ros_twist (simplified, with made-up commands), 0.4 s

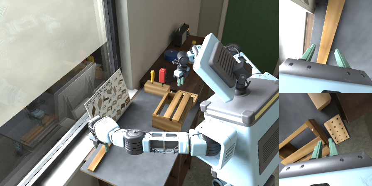R 550 -193 1035, 1 0 -100, 0 -100 0, 22. L 587 490 900, -1 -1 -100, -92 -39 1, 64. Base. Camera -294 955 2078, 58 -52 -62, -69 -72 -4

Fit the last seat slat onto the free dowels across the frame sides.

right_twist: {linear: {x: -0.125, y: -0.181, z: 0.092}, angular: {x: 0.00, y: 0.00, z: 0.00}}
right_gripper: {position: 0.022}
left_twist: {linear: {x: 0.000, y: 0.000, z: 0.000}, angular: {x: 0.00, y: 0.00, z: 0.00}}
left_gripper: {position: 0.064}
cmd_vel: {linear: {x: 0.000, y: 0.000}, angular: {z: 0.000}}
